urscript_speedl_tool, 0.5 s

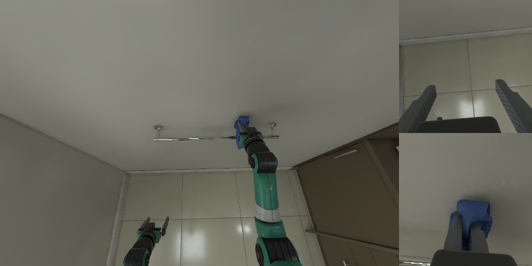R 189 574 324, -2 53 85, 100 0 3, 8. L -200 824 -62, -1 92 39, 100 0 2, 80. Base. Camera 840, 0 90 44, 100 0 0

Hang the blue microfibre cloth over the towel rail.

speedl(in_tool([-0.093, -0.001, 0.016, 0.00, -0.20, 0.02]), a=5) # right
rq_move(242) # right
speedl(in_tool([0.000, 0.000, 0.000, 0.00, 0.00, 0.00]), a=5) # left
rq_move(0) # left
set_base([0.000, 0.000, 0.000])
